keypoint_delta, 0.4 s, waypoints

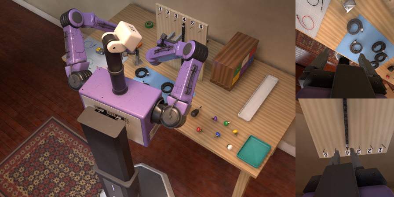R 81 1217 1393, 60 4 80, -80 11 59, 35. L -202 1404 1409, 0 100 0, 97 0 -25, 94. Base. Camera 1597, -5 78 62, 100 7 0

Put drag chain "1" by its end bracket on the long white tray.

R486500509506496494508484498 L500499499500501501500501501 B500500501
